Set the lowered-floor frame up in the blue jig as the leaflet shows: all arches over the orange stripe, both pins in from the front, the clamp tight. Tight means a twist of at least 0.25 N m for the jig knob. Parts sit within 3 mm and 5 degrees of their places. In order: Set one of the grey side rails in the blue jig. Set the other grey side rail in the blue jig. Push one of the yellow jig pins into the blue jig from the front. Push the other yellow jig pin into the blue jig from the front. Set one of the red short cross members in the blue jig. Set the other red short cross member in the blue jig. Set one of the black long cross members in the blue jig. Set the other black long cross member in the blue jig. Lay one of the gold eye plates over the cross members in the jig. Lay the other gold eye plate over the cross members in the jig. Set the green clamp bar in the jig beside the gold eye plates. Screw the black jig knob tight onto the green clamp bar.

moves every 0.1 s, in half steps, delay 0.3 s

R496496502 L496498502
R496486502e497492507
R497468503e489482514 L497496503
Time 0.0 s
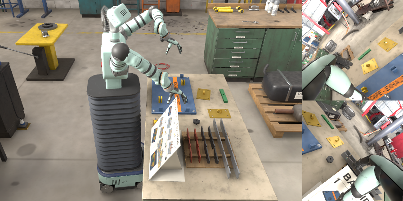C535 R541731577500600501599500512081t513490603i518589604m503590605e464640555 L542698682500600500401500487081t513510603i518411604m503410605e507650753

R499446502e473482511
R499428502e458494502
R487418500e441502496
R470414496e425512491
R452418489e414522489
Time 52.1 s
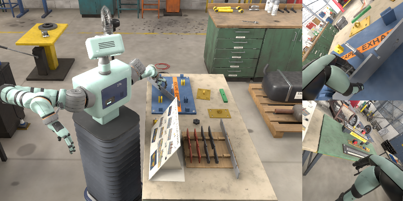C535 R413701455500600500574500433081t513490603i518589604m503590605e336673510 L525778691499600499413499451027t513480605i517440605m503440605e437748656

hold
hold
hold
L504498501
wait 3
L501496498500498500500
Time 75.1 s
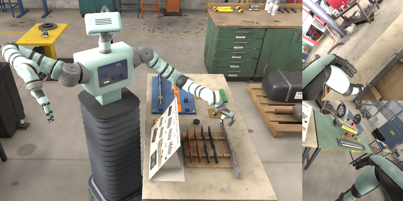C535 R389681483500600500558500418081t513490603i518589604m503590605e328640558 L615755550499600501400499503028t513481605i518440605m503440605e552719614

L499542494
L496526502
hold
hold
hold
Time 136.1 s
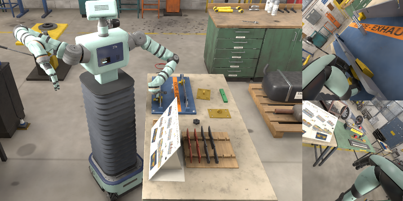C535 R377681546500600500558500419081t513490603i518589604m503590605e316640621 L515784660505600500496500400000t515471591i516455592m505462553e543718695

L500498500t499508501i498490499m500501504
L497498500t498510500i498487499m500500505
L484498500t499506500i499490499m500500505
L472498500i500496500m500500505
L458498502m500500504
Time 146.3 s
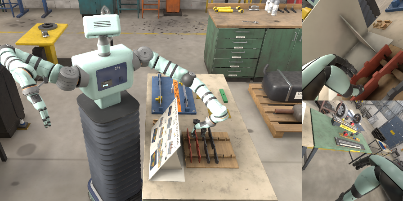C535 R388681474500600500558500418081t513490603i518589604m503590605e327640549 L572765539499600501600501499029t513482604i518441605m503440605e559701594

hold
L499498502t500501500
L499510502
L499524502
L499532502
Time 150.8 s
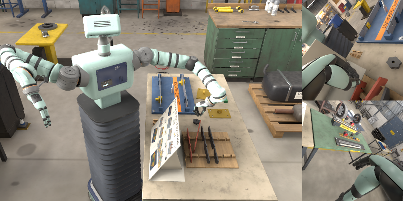C535 R388681474500600500558500418081t513490603i518589604m503590605e327640549 L577752574499600499591500460000t513467604i517457603m504455605e566689623

L495500483504496498500t500509500i500489501m500491500
L490506461508494496500t500514500i500484501m500486500
L487512440511490496500
L483516422512486494500i500493500
L483524422512486494500
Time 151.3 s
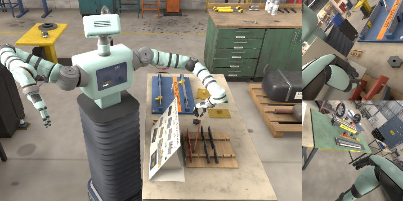C535 R388681474500600500558500418081t513490603i518589604m503590605e327640549 L577752572500600500592500461005t513470604i517452605m504451605e566690621

L486532435511490496500
L490538461507494495500
L496536486
L497522500
L499506504
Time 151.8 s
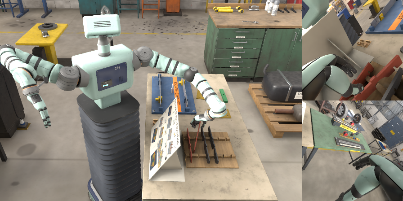C535 R388681474500600500558500418081t513490603i518589604m503590605e327640549 L573760552503599513596501471028t513481604i518440605m504440605e562696600

L500500503500500500500
hold
hold
L499510502
L499526502
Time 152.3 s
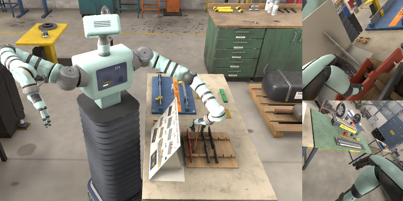C535 R388681474500600500558500418081t513490603i518589604m503590605e327640549 L573764552504599513596500472028t513481604i518440605m504440605e560699596

L500534503
L500538503
L499532502498500499500
L499522502
L499510502
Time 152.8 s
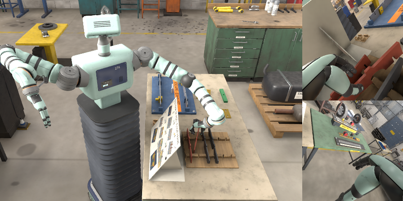C535 R388681474500600500558500418081t513490603i518589604m503590605e327640549 L573770552504599514596500472028t513481604i518440605m504440605e558702594

hold
hold
Lt500494500i500507500m500507500
Lt501483499i501510500m500510501
Li501511500m500511501
Li500512498m500509500
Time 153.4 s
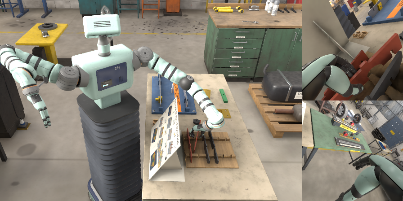C535 R388681474500600500558500418081t513490603i518589604m503590605e327640549 L573776552504599513596500472028t513481604i518440605m504440605e556706592

Lt500493499i499510498
Lt500493499i498512496m500506498
Lt500489497i498515494m500507497
Lt500484495i499517492m500508496
L499498502t501480493i500518491m500507496
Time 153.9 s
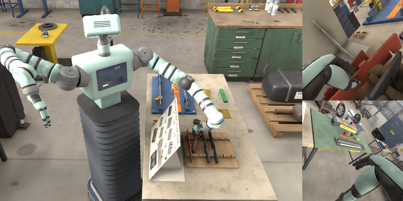C535 R388681474500600500558500418081t513490603i518589604m503590605e327640549 L573776552504599513596500472003t513468604i518453605m504452606e556706592

Lt502475490i501518491m500506496
Lt503473488
hold
hold
L499496502499498502500
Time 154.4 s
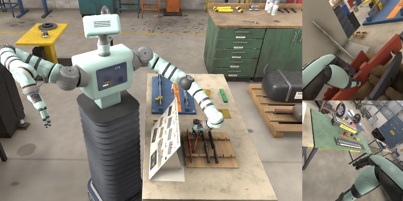C535 R388681474500600500558500418081t513490603i518589604m503590605e327640549 L573776552504599513596500472001t512469605i517457604m503456605e556706592

L499492502
L500486500
L500482500497496500500
L499478502494492501500
L499474504493488502500
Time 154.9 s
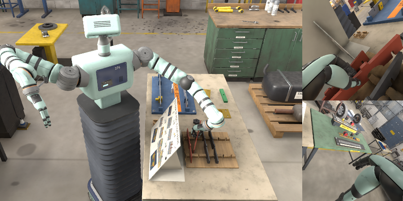C535 R388681474500600500558500418081t513490603i518589604m503590605e327640549 L573775552503599513596500473000t512468605i517456605m502455605e556706592

L499470504493488502500
L497472503494490501500
L499478502496492502500
L499484502
L499490502499498502500
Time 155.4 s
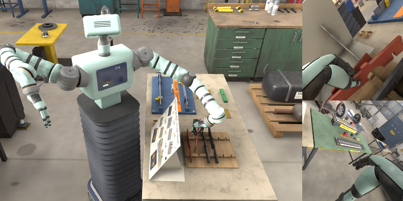C535 R388681474500600500558500418081t513490603i518589604m503590605e327640549 L573770552502600508598500481001t512468605i517456605m502454605e559703598

hold
hold
hold
hold
hold
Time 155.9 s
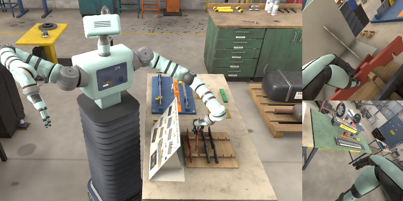C535 R388681474500600500558500418081t513490603i518589604m503590605e327640549 L573768552500600507599501484001t512468605i517456605m502454605e560702601

L497494500
hold
hold
L497494503
hold
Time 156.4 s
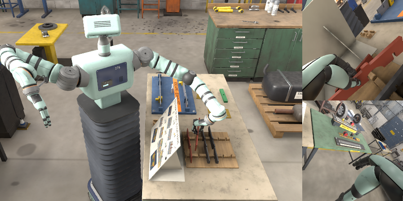C535 R388681474500600500558500418081t513490603i518589604m503590605e327640549 L573768552500600507599501484001t512468605i517456605m502454605e560702601

hold
hold
hold
hold
hold
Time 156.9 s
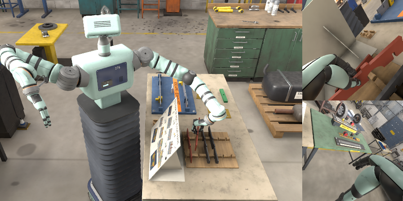C535 R388681474500600500558500418081t513490603i518589604m503590605e327640549 L573768552500600507599501484001t512468605i517456605m502454605e560702601

hold
L499482502
L499470502
L499458502
L498450506
L501446518498506499500
L504448537498512499500
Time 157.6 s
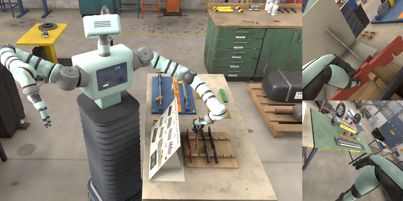C535 R388681474500600500558500418081t513490603i518589604m503590605e327640549 L573766552500600507599501484001t512468605i517456605m502454605e561701602

L508458560500520500500
L512470581500526500500
L513480595500530500500
L515488602498532499500
L515492605498534499500
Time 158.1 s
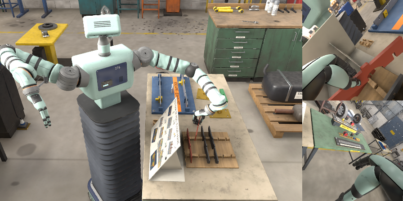C535 R388681474500600500558500418081t513490603i518589604m503590605e327640549 L574754560502600506597499475000t512468605i517456605m502454605e565693611

L514494607500536500500
L511494607500534500500
L506494607500534500500
L496494607500534500500
L487494605498534499500
